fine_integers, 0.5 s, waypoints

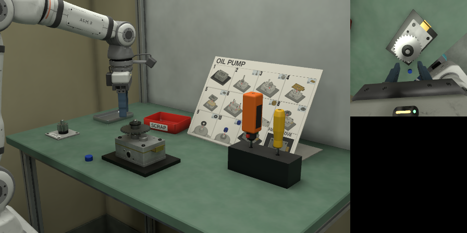R 484 33 158, 0 1 -100, -65 -76 -1, 47. Camera -182 -963 491, 63 72 -29, 75 -66 -2
48392,3278,15829,-29412,10813,59,4679

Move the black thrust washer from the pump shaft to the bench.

50830,1190,13084,-29445,10832,11,4679
